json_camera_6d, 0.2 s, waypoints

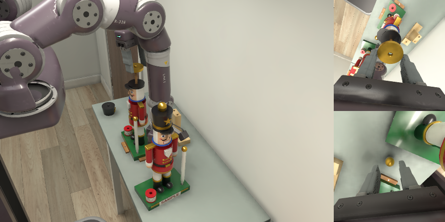R -22 153 1014, -1 81 58, -41 53 -74, 42. L -95 -146 930, 10 85 51, 69 -43 58, 52. Base. Camera 780, 1 -81 -59
{"right": {"position": [-0.022, 0.153, 1.014], "rotation": [0.912, 0.248, -0.328, -0.411, 0.527, -0.744], "gripper": 0.042}, "left": {"position": [-0.095, -0.146, 0.930], "rotation": [-0.714, -0.297, 0.634, 0.693, -0.427, 0.581], "gripper": 0.052}, "base": [0.000, 0.000, 0.000]}

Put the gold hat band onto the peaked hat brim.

{"right": {"position": [-0.022, 0.153, 1.014], "rotation": [0.912, 0.247, -0.328, -0.411, 0.527, -0.744], "gripper": 0.042}, "left": {"position": [-0.095, -0.136, 0.938], "rotation": [-0.714, -0.295, 0.635, 0.693, -0.429, 0.580], "gripper": 0.048}, "base": [0.000, 0.000, 0.000]}
